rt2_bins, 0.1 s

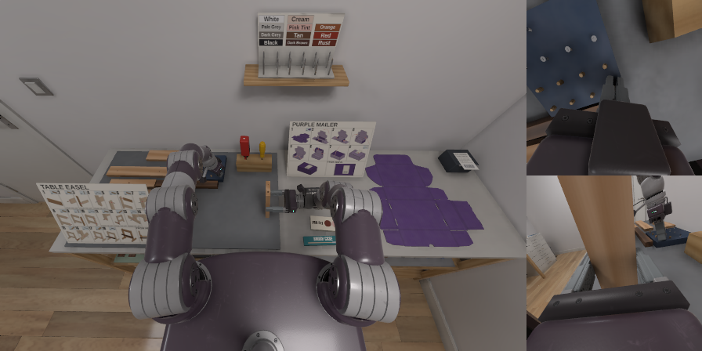R 431 -17 122, -1 100 1, 100 1 0, 70. L 623 239 53, 22 -12 -97, -49 -87 -1, 6. Base. Head 1 55. Camera 15 1 926, 57 1 -82, 1 -100 0

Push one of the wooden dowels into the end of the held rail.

0 128 128 128 128 128 128 93 128 128 130 128 128 128 255 128 128 128 128 128
